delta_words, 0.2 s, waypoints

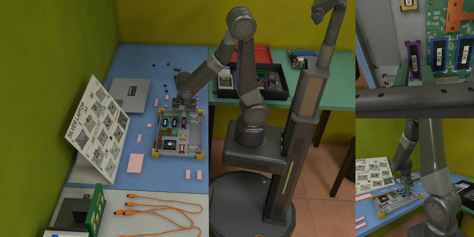R 33 1123 1309, 0 100 0, -100 0 6, 20. Base. Camera 1151, 0 65 76, 100 0 0

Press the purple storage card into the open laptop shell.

R down 3 tipaway 0 close 20 B500500500
